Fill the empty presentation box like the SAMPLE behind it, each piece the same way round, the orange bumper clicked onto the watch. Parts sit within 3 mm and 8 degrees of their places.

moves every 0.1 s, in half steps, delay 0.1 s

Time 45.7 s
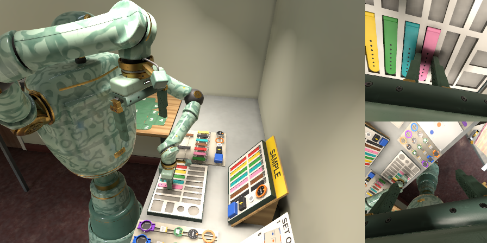C533 R472576366503600498435500424110e400538362 L479713443500600500482500402021e508629504

hold
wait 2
L500500500500498500510
hold
L500500500500500500500
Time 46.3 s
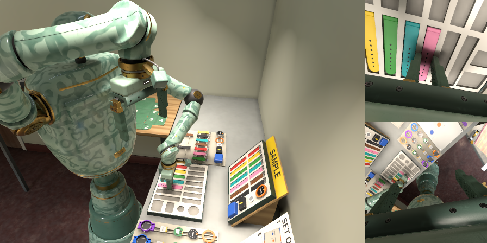C533 R472576366503600498435500424110e400538362 L479714443500600500483500401022e508630504

hold
hold
hold
L500486500
L501472504
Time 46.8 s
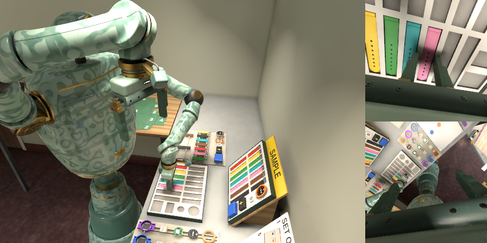C533 R472576366503600498435500424110e400538362 L479714443500600500483500401031e508630504

L509460516
L517456534
L530456559
L540464580
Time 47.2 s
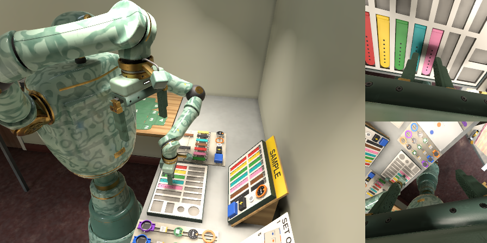C533 R472576366503600498435500424110e400538362 L480707446500600499483499401031e510625508

L545472591
L545478591
L548482594
L546486595
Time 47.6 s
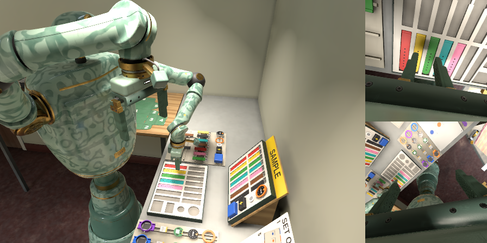C533 R472576366503600498435500424110e400538362 L490700465500600499483499401031e511617529

L543490597
L536492598501500502500
L530492599
L524494601
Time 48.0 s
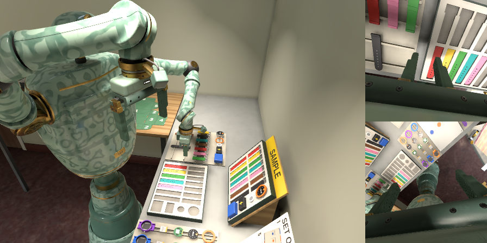C533 R472576366503600498435500424110e400538362 L500697486500600499483499402031e503609551

L515498603
L507500606
L498502607
L493506606
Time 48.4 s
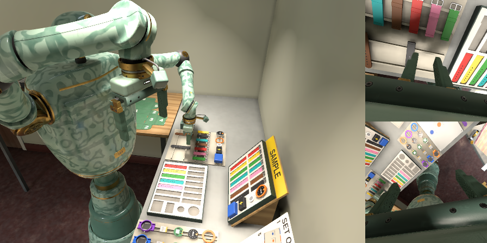C533 R472576366503600498435500424110e400538362 L503697508500600499483499402031e491601567

L485510602
L480512603
L479518601e446474531
L479526594
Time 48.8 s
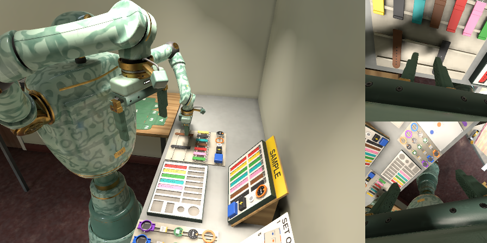C533 R472576366503600498435500424110e400538362 L501699531500600500483500402031e478593578

L484536573
L489542550
L496536522
L499526506
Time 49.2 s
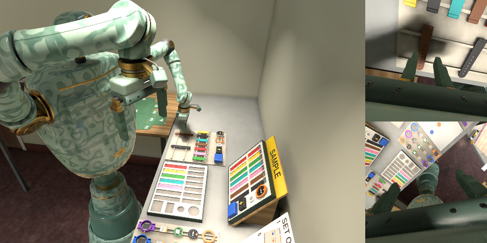C533 R472576366503600498435500424110e400538362 L497706547500600500482500402031e473591580

L500514500
hold
hold
hold
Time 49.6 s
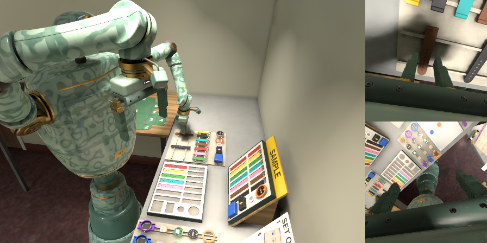C533 R472576366503600498435500424110e400538362 L497710548500600500482500402031e476593579

L500512500
L500524500
L498522501
L500514500
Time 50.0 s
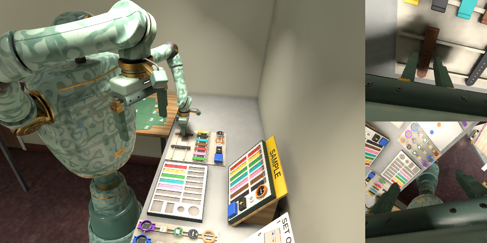C533 R472576366503600498435500424110e400538362 L497713548500600500483500402031e478594578

L500508500
L498504501
hold
hold
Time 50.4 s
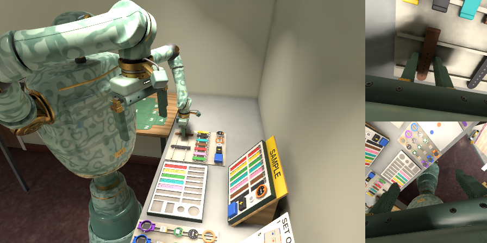C533 R472576366503600498435500424110e400538362 L497715548500600500483500402031e479595577

L500500500500500500487
hold
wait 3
L499498498500500500496
hold
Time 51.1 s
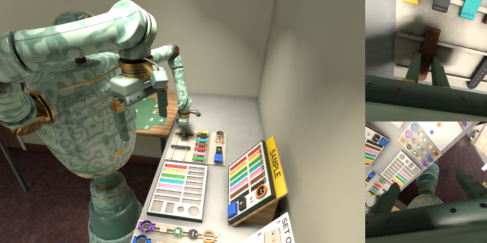C533 R472576366503600498435500424110e400538362 L497715548500600500483500402021e479596577

L500500500
hold
L498498501500500500490
L500486500
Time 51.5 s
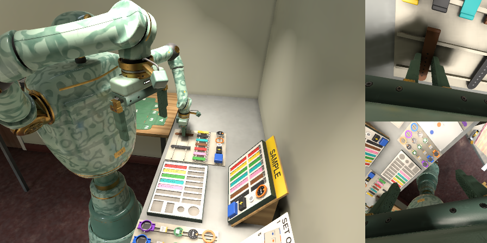C533 R472576366503600498435500424110e400538362 L497715548500600500483500402021e479596577

L499472496
L503458480
L508450460
L514450431
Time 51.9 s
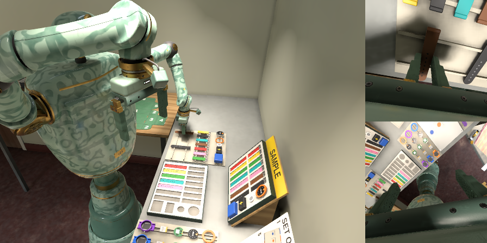C533 R472576366503600498435500424110e400538362 L498710546500600500483500402021e476593578

L519458407
L522468393
L519476390
L517482390
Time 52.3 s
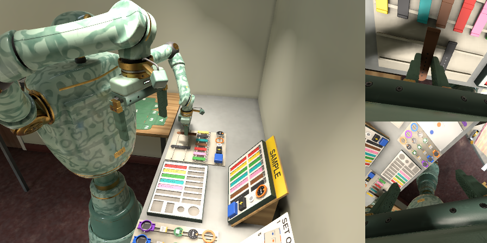C533 R472576366503600498435500424110e400538362 L501700528500600500483500402021e480595576

L508486388
L499490385e570532433
L491494388e567532422
L484496388e562534416
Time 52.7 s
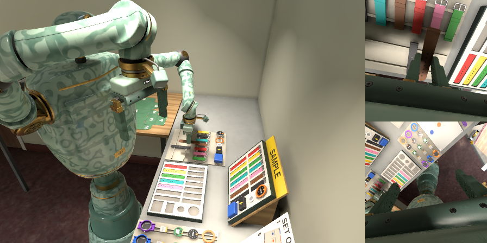C533 R472576366503600498435500424110e400538362 L503698507500600500483500401021e494603564

L472500389e557536408
L466502391
L462504392
L457506396
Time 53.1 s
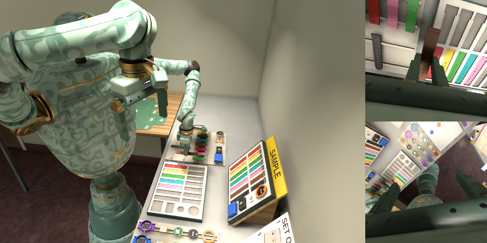C533 R472576366503600498435500424110e400538362 L498697480500600500483500401021e507610544

L454508398499500498500
L451512397
L452516399
L453520401
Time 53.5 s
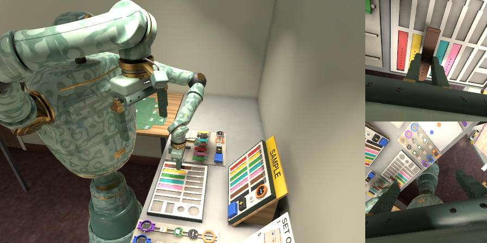C533 R472576366503600498435500424110e400538362 L488699457500600500483500401021e512617520

L456526408
L463534425
L474538450
L487536475
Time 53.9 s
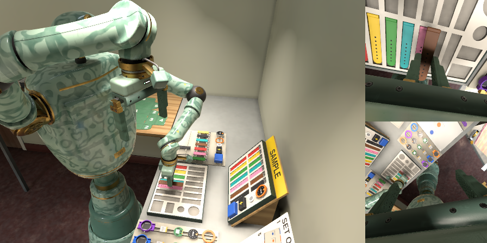C533 R472576366503600498435500424110e400538362 L479705438500600500483500401021e509625499

L495528494
L500514500
hold
L501500502
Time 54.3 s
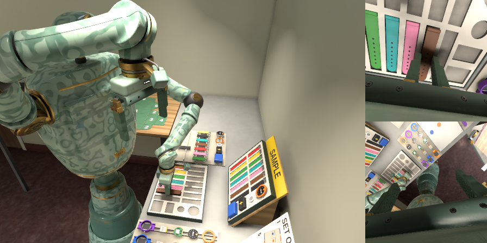C533 R472576366503600498435500424110e400538362 L477711434500600500483500401021e507629495

hold
hold
L498506501
L498512501
L498512501
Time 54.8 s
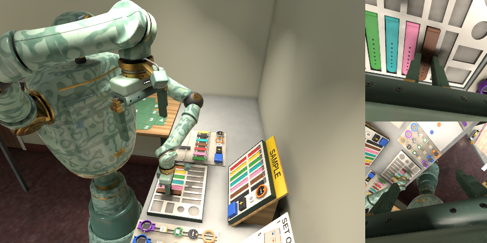C533 R472576366503600498435500424110e400538362 L477712434500600500483500401021e507629495

L500508500
hold
hold
hold
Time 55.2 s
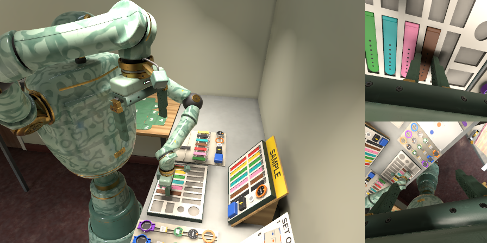C533 R472576366503600498435500424110e400538362 L477714434500600500483500401021e506630495

L498498501
hold
L500498500500498500510
Le502494496
L500498500500500500500
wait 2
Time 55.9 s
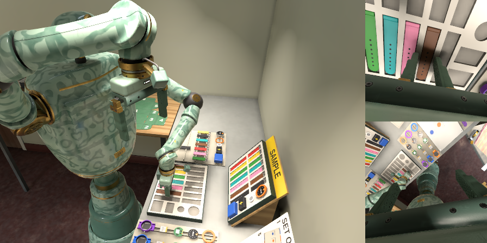C533 R472576366503600498435500424110e400538362 L477714434500600500484500401031e506630495

hold
L500488500
L501474504
L503460518
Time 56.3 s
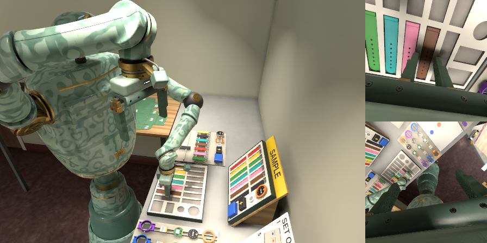C533 R472576366503600498435500424110e400538362 L477712434500600500484500401031e507629495

L508454536
L516456563
L520464586
L522472600
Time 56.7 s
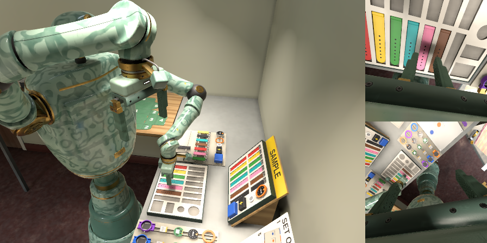C533 R472576366503600498435500424110e400538362 L480703444500600499484499401031e511623503

L522478602
L522484602
L522486602
L522488602
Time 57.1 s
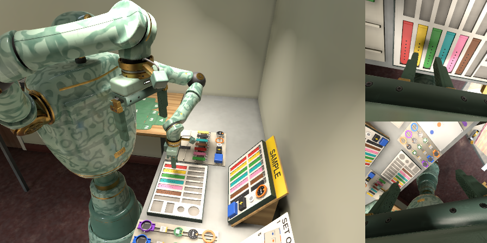C533 R472576366503600498435500424110e400538362 L485698466500600499483499401031e512617526

L522492602
L519494602
L518496603
L513502604
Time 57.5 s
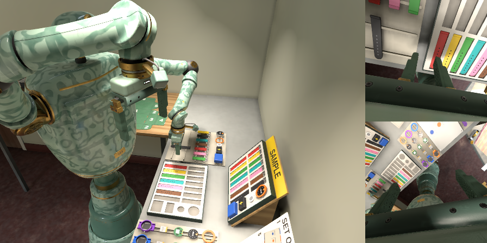C533 R472576366503600498435500424110e400538362 L490697488501600499483499401031e504610549

L510508603
L507518599
L504530591
L499542567
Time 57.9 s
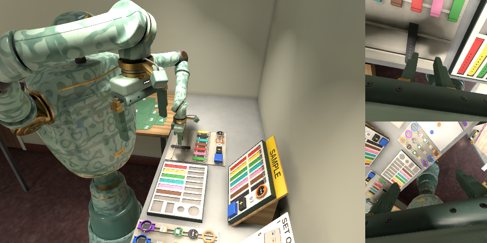C533 R472576366503600498435500424110e400538362 L492699507501600499483500401031e491602567

L501548539
L501542519
L501528504
L500514500
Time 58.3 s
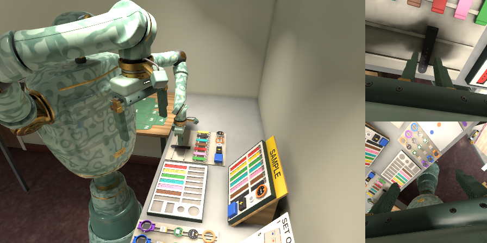C533 R472576366503600498435500424110e400538362 L492709518501600500483500401031e489602569

hold
L498500501500502500500
hold
hold
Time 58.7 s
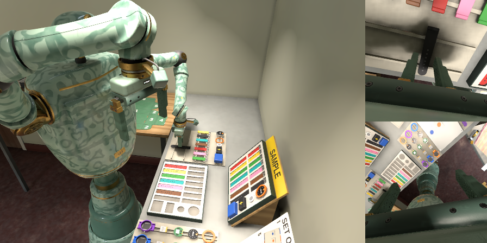C533 R472576366503600498435500424110e400538362 L492710518500600500482500402031e489603569

L499512498
L499522498
L497522500501500502500
L497514500
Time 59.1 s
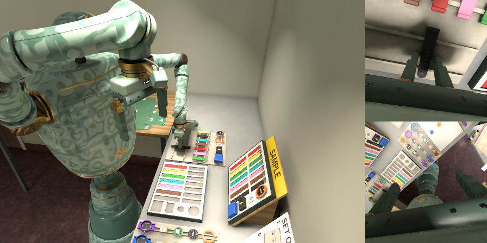C533 R472576366503600498435500424110e400538362 L492713517500600500482500402031e490605567

L500508500
L500504500
hold
hold
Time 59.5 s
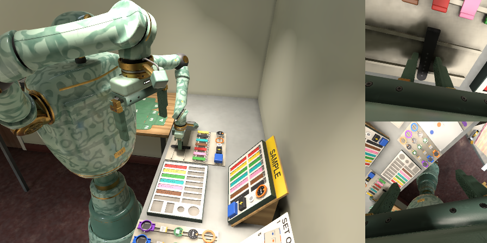C533 R472576366503600498435500424110e400538362 L492715517500600500482500402031e492606566

L500500500500500500487
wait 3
L500498500500500500496
hold
hold
L498500501
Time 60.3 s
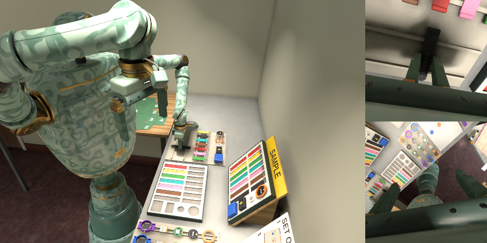C533 R472576366503600498435500424110e400538362 L492715517500600500482500402021e492606566

hold
L498498501500500500490
L500486500
L499470496
L498454484
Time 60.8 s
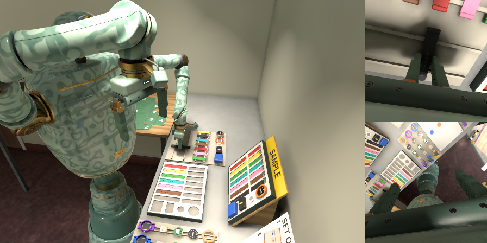C533 R472576366503600498435500424110e400538362 L492714517500600500482500402021e491605567

L499444468
L498444440
L496450412e541512458
L492462393500500500500
